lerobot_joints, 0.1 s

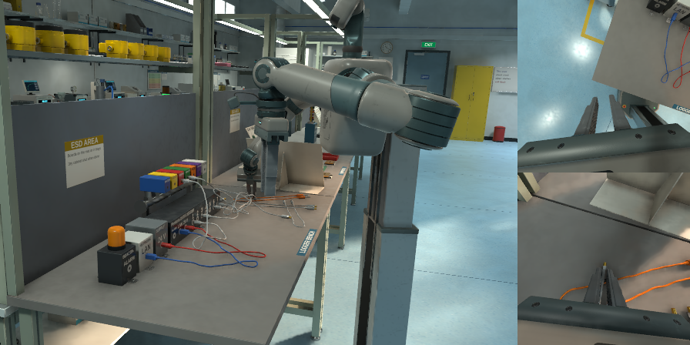R joints 49 79 -100 97 40 -67 143, 344 -723 817, -7 -56 -82, -99 12 1, 13. L joints 128 99 -116 134 -86 102 -132, 334 496 1149, 0 0 -100, 20 -98 0, 27. Torso joints 853. Base. Camera 392 1532 1405, -3 -98 -21, -100 3 4
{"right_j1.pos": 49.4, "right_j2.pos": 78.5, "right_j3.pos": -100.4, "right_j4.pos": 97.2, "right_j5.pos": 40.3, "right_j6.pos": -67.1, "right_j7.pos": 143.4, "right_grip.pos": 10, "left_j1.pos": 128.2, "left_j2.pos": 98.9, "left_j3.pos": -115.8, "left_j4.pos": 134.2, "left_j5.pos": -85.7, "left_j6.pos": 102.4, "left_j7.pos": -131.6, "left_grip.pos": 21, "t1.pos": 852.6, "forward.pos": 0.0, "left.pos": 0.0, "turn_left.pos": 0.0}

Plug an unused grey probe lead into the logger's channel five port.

{"right_j1.pos": 50.4, "right_j2.pos": 79.9, "right_j3.pos": -99.7, "right_j4.pos": 99.8, "right_j5.pos": 40.7, "right_j6.pos": -69.2, "right_j7.pos": 142.8, "right_grip.pos": 0, "left_j1.pos": 128.2, "left_j2.pos": 98.9, "left_j3.pos": -115.8, "left_j4.pos": 134.2, "left_j5.pos": -85.7, "left_j6.pos": 102.4, "left_j7.pos": -131.7, "left_grip.pos": 21, "t1.pos": 852.7, "forward.pos": 0.1, "left.pos": 0.0, "turn_left.pos": 0.0}
